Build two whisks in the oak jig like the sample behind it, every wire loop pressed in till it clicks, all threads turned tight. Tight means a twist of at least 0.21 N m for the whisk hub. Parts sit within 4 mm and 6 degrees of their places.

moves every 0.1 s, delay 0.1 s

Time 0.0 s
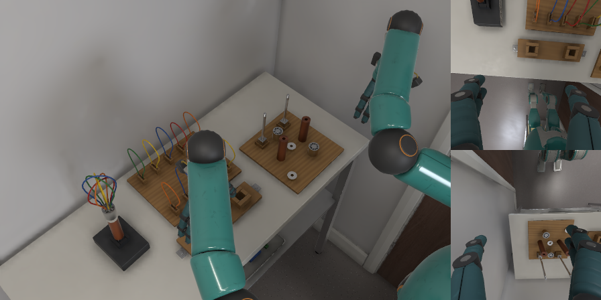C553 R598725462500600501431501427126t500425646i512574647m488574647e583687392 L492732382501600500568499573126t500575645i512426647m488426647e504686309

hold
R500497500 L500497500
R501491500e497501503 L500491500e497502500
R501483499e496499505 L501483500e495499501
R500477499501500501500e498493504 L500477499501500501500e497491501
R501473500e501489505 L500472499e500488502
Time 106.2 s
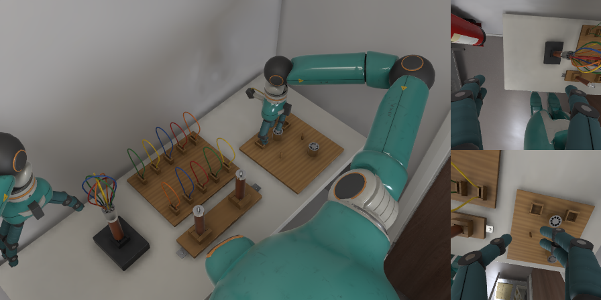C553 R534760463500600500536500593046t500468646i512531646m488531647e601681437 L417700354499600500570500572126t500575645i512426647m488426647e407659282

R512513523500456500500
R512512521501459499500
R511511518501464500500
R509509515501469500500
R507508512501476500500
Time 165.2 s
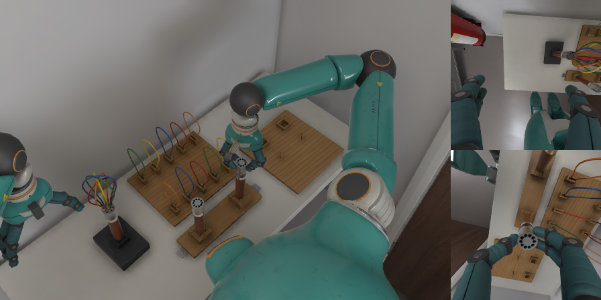C553 R511742422500600500410500544021t500481645i512519647m488520646e582684445 L417700355499600500570500572126t500575645i512426647m488426647e407659283

R500504500
R500503500
R500502500
hold
hold
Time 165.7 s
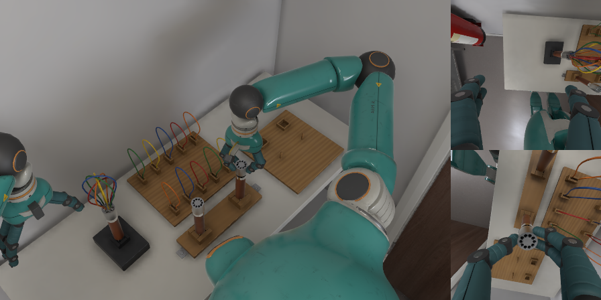C553 R511743422500600500410500544021t500481645i512519647m488520646e582684445 L417700355499600500570500572126t500575645i512426647m488426647e406659283

R500500500
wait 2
R500501501
R499503501
R498504501
R499504500500502500500
R500504500500511500500
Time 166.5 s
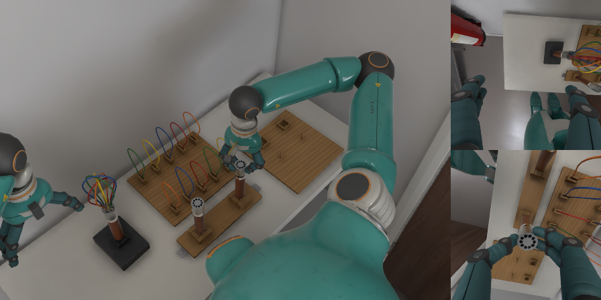C553 R511744422500600500411500545021t500481645i512519647m488520646e582685445 L417700354499600500570500572126t500575645i512426647m488426647e407659283

R500504501499523500500
R500504501499537500500
R500504500499548500500e500498500
R500504500499554500500e501498500
R501504501499555500500e500498499
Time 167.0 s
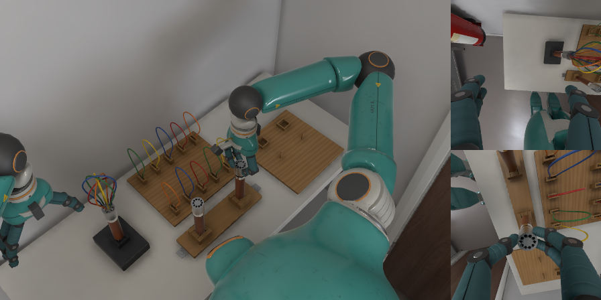C553 R511744422500600499461500592021t500481645i512519647m488520646e582684445 L417700354499600500570500572126t500575645i512426647m488426647e406659283

R501504501499555500500
R501504500499556500500
R501504500499556499500
R501504500499555499500
R500504500499556500500
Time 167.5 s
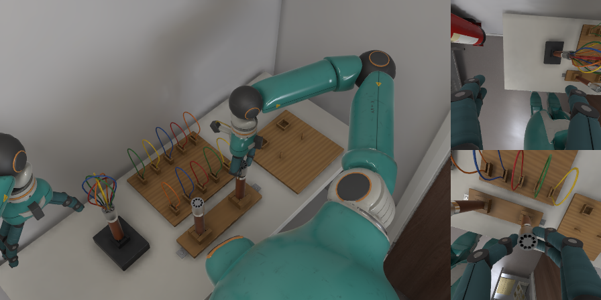C553 R511744422500600500559500581021t500481645i512519646m488520646e582684445 L417700354499600500570500572126t500575645i512426647m488426647e407659283

R500504500499555500500e500498500
R501504500499556500500e501498500
R501504500499555500500e501499500
R501504500499556500500e501500500
R501504500499555500500e501500500
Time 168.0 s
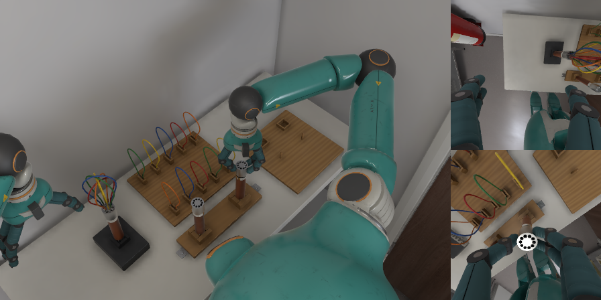C553 R511744422500600500600500492021t500481645i512518646m488520646e582682445 L417700354499600500570500572126t500575645i512426647m488426647e406659283

R500504500499555500500e500499500
R500504500499556500500
R500504500499556500500
R501504500499555500500
R501504499499556500500
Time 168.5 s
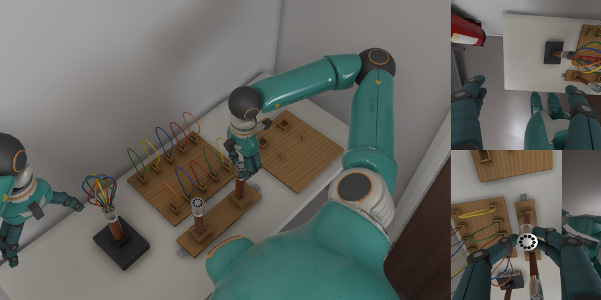C553 R511744422500600500546500411021t500481645i512518646m488520646e582682445 L417700354499600500570500572126t500575645i512426647m488426647e407659283

R500504499499555501500
R500504500499555501500e500497499
R500504500499555500500
R500504500499550500500
R501504500499542500500
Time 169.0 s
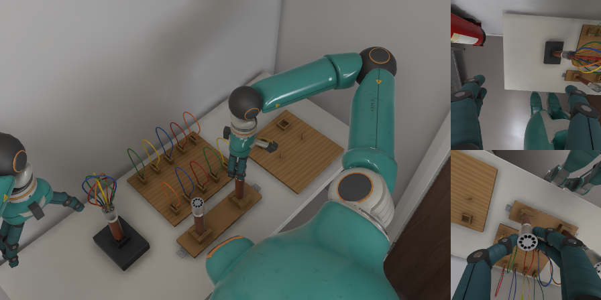C553 R511744422500600500451500413021t500481645i512518646m488520646e582681444 L417700354499600500570500572126t500575645i512426647m488426647e407659283

R501504500499530500500
R500504500500519500500
R500504500500509500500
hold
hold
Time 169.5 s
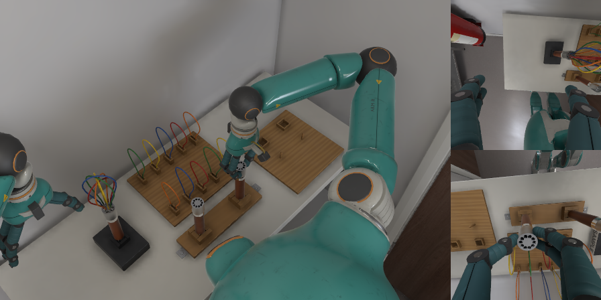C553 R511744422500600500427500432021t500481645i512518646m488520646e582681444 L417700354499600500570500572126t500575645i512426647m488426647e407659283

Rt500507498i500493498m500494498
Rt500499500i500499500m500499500
Rt500499500i500502500m500502500
Rt500498500i500503500m500503500
Rt500497500i500504500m500504500
Rt500494500i500506500m500506500
Rt500494500i500506500
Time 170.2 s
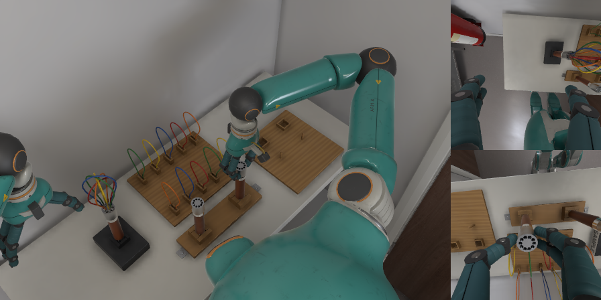C553 R511745422500600500427500432029t500477645i512522646m488523646e582681444 L417700355499600500570500572126t500575645i512426647m488426647e407659283

Rt500496500i500504500m500503500
hold
hold
R500500500500493500500
R500500500500481500500
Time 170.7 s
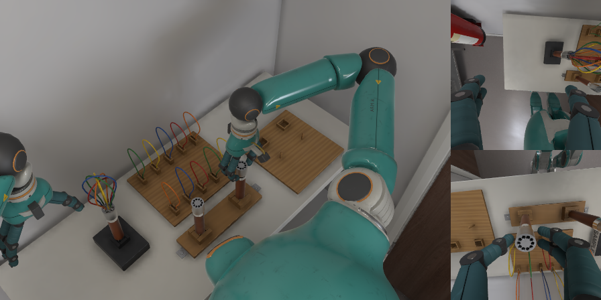C553 R511745422500600500429500429038t500472645i512527647m488527646e582681444 L417700355499600500570500572126t500575645i512426647m488426647e407659282

R500500500500467499500
R500500500501455499500e498498500
R500500501501449500500
R500500501500447500500
R500501500500446500500
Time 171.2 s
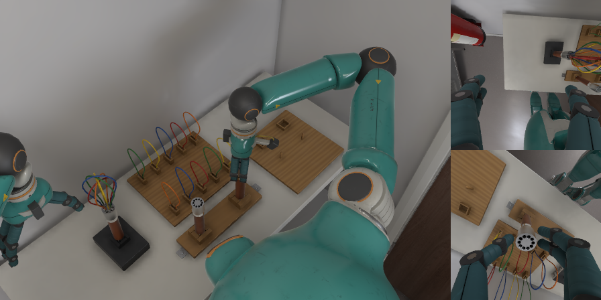C553 R511745422500600499503499400038t500472645i512527647m488527646e582682444 L417700354499600500570500572126t500575645i512426647m488426647e407659282

R500500500501446500500
R500499500501446500500
R500500500501446500500
R500500500501446500500e500499500
R500500500501446500500
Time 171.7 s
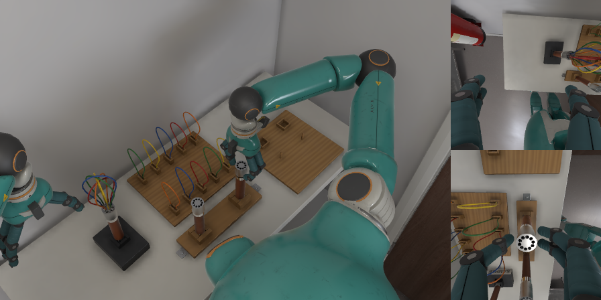C553 R511745422500600500586500449038t500472645i512527647m488527646e582683444 L417700355499600500570500572126t500575645i512426647m488426647e407659283

R500500500500446500500
R500500500500446499500
R500500500501446500500
R500500500501446500500
R500499500501446500500e500498500
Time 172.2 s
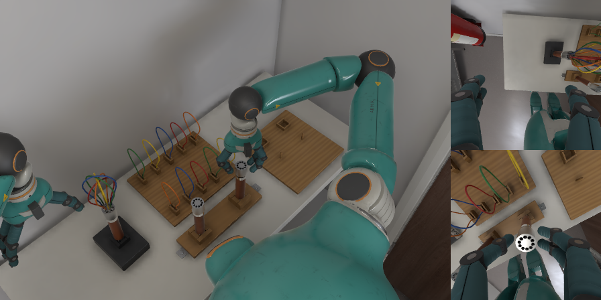C553 R511745422500600500589500546038t500472645i512527647m488527646e582684445 L417700355499600500570500572126t500575645i512426647m488426647e407659283

R500499500501447500500
R500500500500446500500
R500500500500446500500
R500500500501446500500
R500500500501446500500
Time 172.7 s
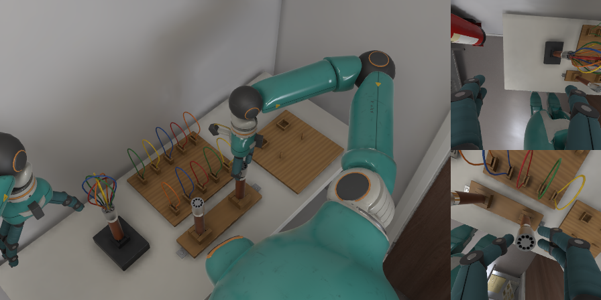C553 R511744422500600500509500600038t500472645i512527647m488527646e582684445 L417700355499600500570500572126t500575645i512426647m488426647e406659283

R500500500501446499500e499499500
R500500500501447500500
R500499500501446500500
R501501500500446499500
R500500500500449500500
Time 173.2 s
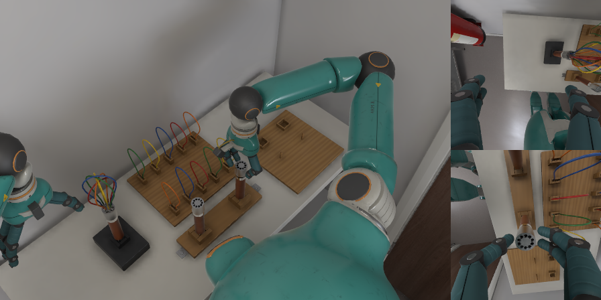C553 R511744422500600500421500561038t500472645i512527647m488527646e582685445 L417700354499600500570500572126t500575645i512426647m488426647e407659283

R500500500500456500500
R500500500501466500500
R500499500501477500500e499497500
R500499500500487500500
R500500500
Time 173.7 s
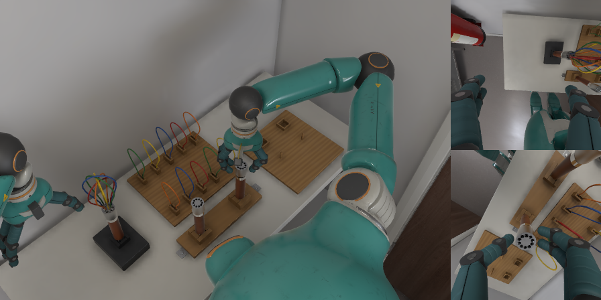C553 R511744422500600500400500510038t500472645i512527647m488527646e582685445 L417700355499600500570500572126t500575645i512426647m488426647e406659283

hold
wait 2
Rt500505500i500495500m500496500
hold
Ri500495500
Rt500505500i500495500m500496500
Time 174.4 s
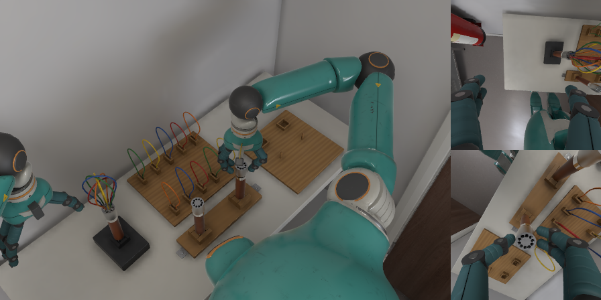C553 R511744422500600500400500510031t500476645i512523647m488524646e582685445 L417700355499600500570500572126t500575645i512426647m488426647e406659283

Ri500495500
Rt500505500i500495500m500496500
Rt500499500i500500499m500496501
hold
Rt500502499i500498499m500501500
Rt500510497i500493498m500497498
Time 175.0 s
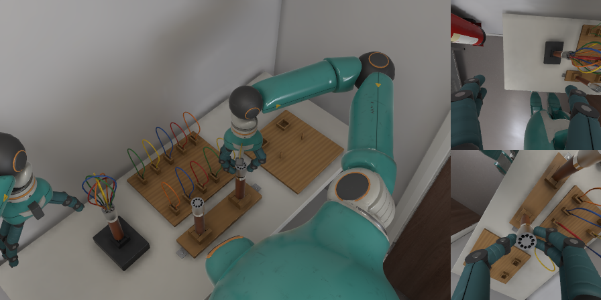C553 R511744422500600500400500510026t500477646i512520646m488519647e582685445 L417700355499600500570500572126t500575645i512426647m488426647e406659283

Rt500515495i500490497m500494497
Rt500513496i500490498m500492498
R500500500500507500500
R500500500500519500500i500489497
R500500500500533500500m500492497
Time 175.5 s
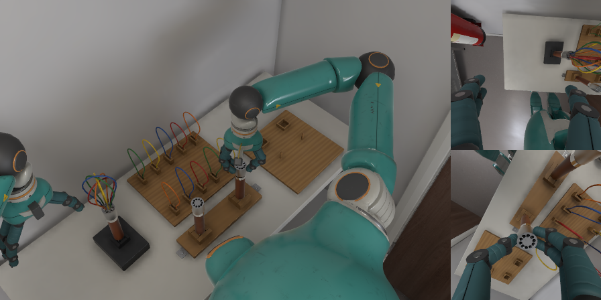C553 R511744422500600500403500523022t500480645i512519647m488519646e582685445 L417700355499600500570500572126t500575645i512426647m488426647e406659283

R500500500499545500500
R500500500499552500500t500512496m500492497
R500500500499553500500i500489496m500492497e498497499
R500500500500554500500t500513495
R500500500500554500500
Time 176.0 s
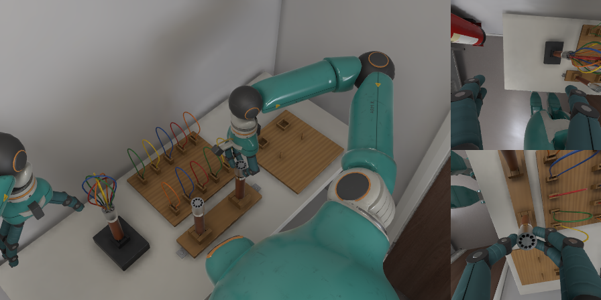C553 R511744422500600500459500591022t500480645i512519646m488518646e582684445 L417700355499600500570500572126t500575645i512426647m488426647e407659282

R500500500499554500500t500514495i500488496m500491497
R500500500499554500500t500515495i500487496m500490497
R500500500500555500500t500515494e500496500
R500500500500554500500t500516494
R500500500499554500500
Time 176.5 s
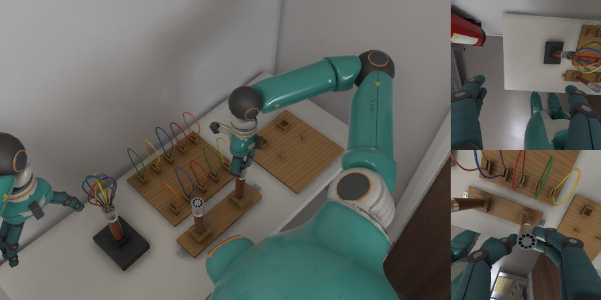C553 R511744422500600500556500583022t500480645i512519646m488518646e582683445 L417700355499600500570500572126t500575645i512426647m488426647e407659283

R500500500499554501500
R500500500500554500500
R500500500500553500500e499496500
R499500500499553500500
R500500500499554501500
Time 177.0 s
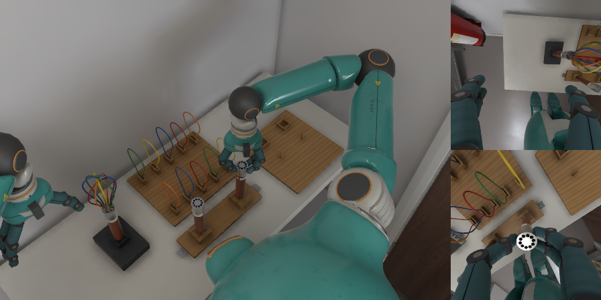C553 R511744422500600500600500498021t500480645i512519646m488518646e582682445 L417700355499600500570500572126t500575645i512426647m488426647e406659283

R500500500500554501500
R500500500500554500500
R500500500499554500500
R500500500499554500500e500495499
R500500500499553500500
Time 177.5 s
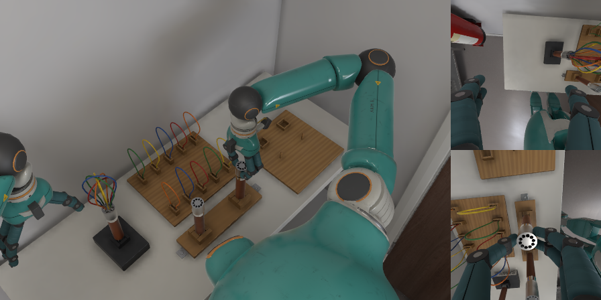C553 R511744422500600500552499414021t500480645i512519646m488518646e582682445 L417700355499600500570500572126t500575645i512426647m488426647e407659283

R500500500500554501500
R500501500500554500500
R500500500499554500500
R500500500499551500500
R500500500500544500500
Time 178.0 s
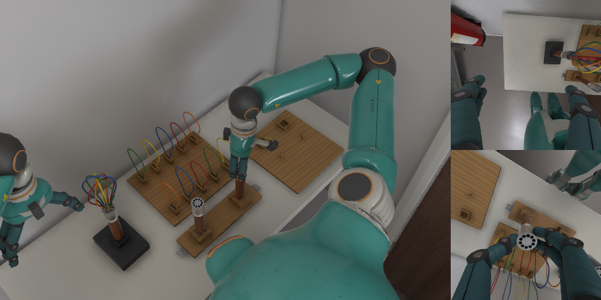C553 R511744422500600499457499410021t500480645i512519646m488519646e582681444 L417700355499600500570500572126t500575645i512426647m488426647e407659283

R500500500500534500500t500515494i500486495m500489496
R500500500500523500500e501496500
R500500500500513500500
hold
hold
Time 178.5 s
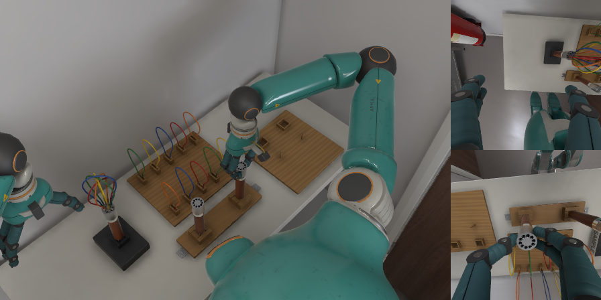C553 R511744422500600500426500432021t500480645i512519646m488518646e582681444 L417700355499600500570500572126t500575645i512426647m488426647e406659283

hold
Rt500511496i500489496m500492497
Rt500504499i500496499m500497499
Rt500499500i500501500m500501500
Rt500498500i500502500m500502500
Rt500497500i500503500m500503500
Rt500497500i500504500m500504500
Rt500495500i500506500m500506500
hold
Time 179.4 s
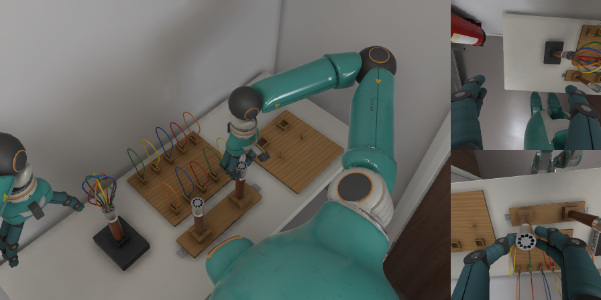C553 R511744422500600500427500432032t500475646i512524646m488523646e582681444 L417700355499600500570500572126t500575645i512426647m488426647e406659283

hold
hold
R500500500500498500500
R500500500500487500500
R500500500500474500500
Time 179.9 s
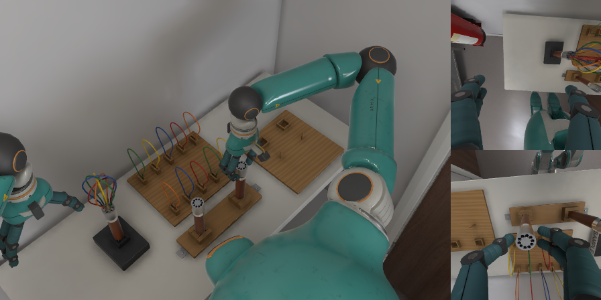C553 R511744422500600500432500427038t500472646i512527646m488526646e582681444 L417700355499600500570500572126t500575645i512426647m488426647e406659283

R500500500500460500500
R500500500501451500500
R500500500501447500500
R500500500501447500500e501500500
R500500500500446500500
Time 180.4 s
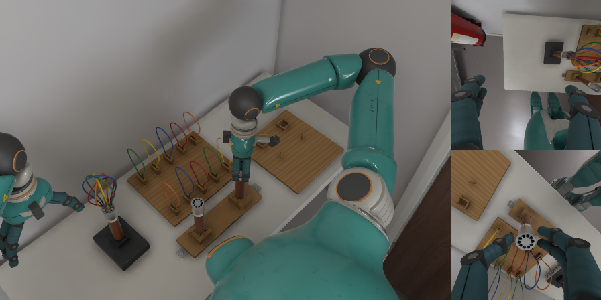C553 R511744422500600500513500401038t500472646i512527646m488526646e582682444 L417700355499600500570500572126t500575645i512426647m488426647e406659283

R500500500501446500500
R500501500501446500500
R500500500501446500500e500499500
R500500500501446500500
R500500500501446500500
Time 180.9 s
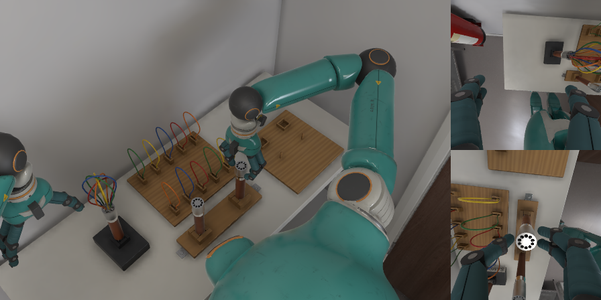C553 R511744422500600500591500459038t500472646i512527646m488526646e582682445 L417700355499600500570500572126t500575645i512426647m488426647e406659283

R500500500501447499500
R500500500500447499500
R500500500500446500500
R500500500501446500500e502499500
R500500500501446500500
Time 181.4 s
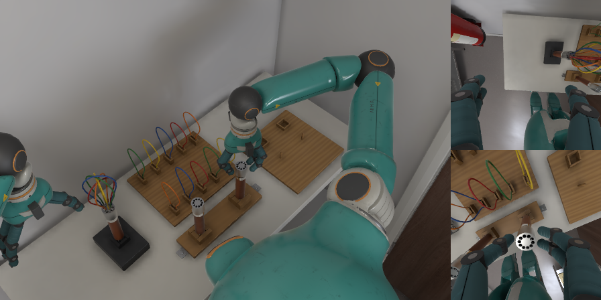C553 R511744422500600500584500554038t500472646i512527646m488526646e582683445 L417700355499600500570500572126t500575645i512426647m488426647e406659283

R500500500501446500500
R500501500500446500500
R500500500500446500500
R500500500501446500500e500499500
R500500500501447500500
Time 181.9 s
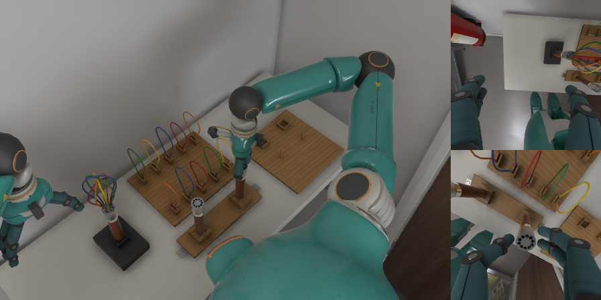C553 R511745422500600500499500600038t500472646i512527646m488526646e582684445 L417700355499600500570500572126t500575645i512426647m488426647e406659283

R500499500501446500500
R500500500501447500500
R500501500501447499500
R500500500500447499500
R500499500500452500500e500498499
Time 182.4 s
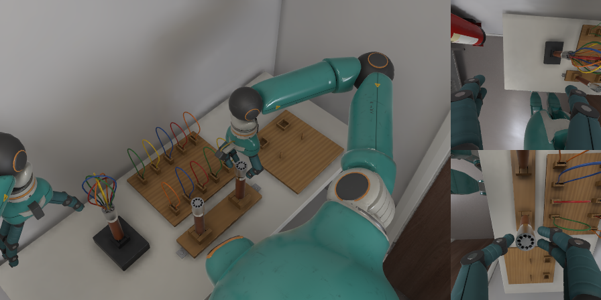C553 R511744422500600499411500546038t500472646i512527646m488526646e582686445 L417700355499600500570500572126t500575645i512426647m488426647e406659283

R500500500500460500500
R500500500501471500500
R500501500500482500500
R500500501500492500500
hold
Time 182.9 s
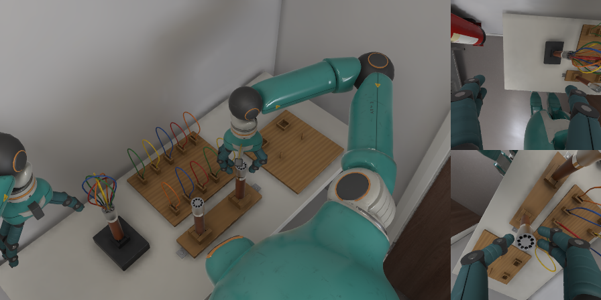C553 R511744422500600499400500509038t500472646i512527646m488526646e582685445 L417700355499600500570500572126t500575645i512426647m488426647e407659283

hold
hold
Rt500505500i500495500m500496500
hold
Rt500505500i500495500m500496500
Rt500505500i500495500m500496500
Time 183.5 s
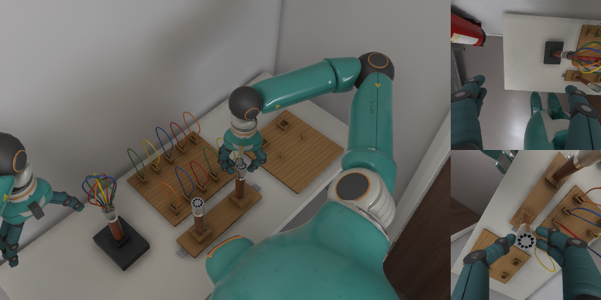C553 R511744422500600500400500509029t500476646i512523646m488523646e582685445 L417700355499600500570500572126t500575645i512426647m488426647e407659283

Rt500501500i500495500m500496501
Ri500495500m500496501
Ri500501500m500495500
Rm500494500
Rt500504499i500497499m500498499
Rt500510497i500492498m500494498
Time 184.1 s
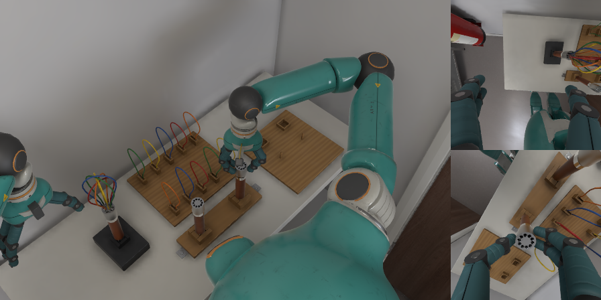C553 R511744422500600500400500510024t500478646i512519646m488518647e582685445 L417700355499600500570500572126t500575645i512426647m488426647e407659283

Rt500512496i500491498m500493497
Rt500509497i500494499
R500500500500507500500t500510497i500492498m500492497
R500500500500520500500t500512496i500491497m500491497
R500500500500533500500
R500500499499545500500
R500500499499551500500
